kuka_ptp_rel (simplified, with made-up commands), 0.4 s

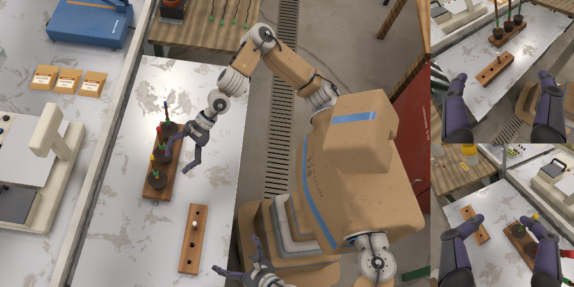R joints 125 34 -103 101 -48 0 -143, 542 -108 330, 60 48 -64, 62 -79 0, 65, tips 0 -41 146, 0 40 146. L joints 77 64 -40 131 -70 11 -166, 392 189 284, 40 -68 -61, -86 -51 0, 126, tips 0 75 146, 0 -74 147. Torso joints 459. Base. Camera 520 392 1387, -9 -46 -88, -99 12 4

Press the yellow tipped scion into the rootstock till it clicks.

R: PTP_REL {A1 1.64, A2 -1.29, A3 1.89, A4 7.17, A5 -2.82, A6 -4.16, A7 8.10}
R: GRIP(66.5)
L: PTP_REL {A1 0.00, A2 -0.04, A3 -0.02, A4 -0.05, A5 -0.01, A6 -0.02, A7 -0.04}
